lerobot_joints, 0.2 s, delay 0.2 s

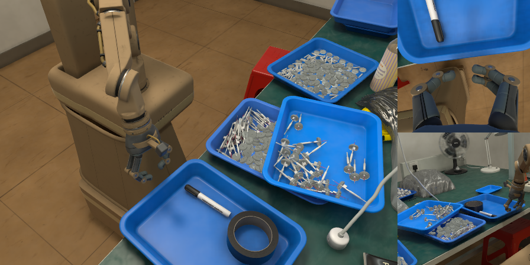R joints 42 30 92 -2 52 37, 372 -235 52, 28 -5 -96, -18 -98 0, 25, tips 0 -20 108, 10 19 109, -10 19 109. Torso joints 280. Camera 719 -547 642, -41 57 -71, 81 58 0
{"j1.pos": 41.9, "j2.pos": 29.5, "j3.pos": 92.0, "j4.pos": -1.7, "j5.pos": 52.4, "j6.pos": 37.1, "grip.pos": 24, "thumb_x.pos": 0.0, "thumb_y.pos": -20.2, "thumb_z.pos": 108.4, "index_x.pos": 9.7, "index_y.pos": 19.1, "index_z.pos": 109.4, "middle_x.pos": -9.7, "middle_y.pos": 19.3, "middle_z.pos": 108.8, "t1.pos": 279.9}

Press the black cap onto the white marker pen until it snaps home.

{"j1.pos": 42.0, "j2.pos": 34.5, "j3.pos": 93.6, "j4.pos": 1.1, "j5.pos": 45.1, "j6.pos": 38.5, "grip.pos": 24, "thumb_x.pos": 0.0, "thumb_y.pos": -20.4, "thumb_z.pos": 107.8, "index_x.pos": 9.7, "index_y.pos": 19.2, "index_z.pos": 109.3, "middle_x.pos": -9.7, "middle_y.pos": 19.7, "middle_z.pos": 108.8, "t1.pos": 279.9}
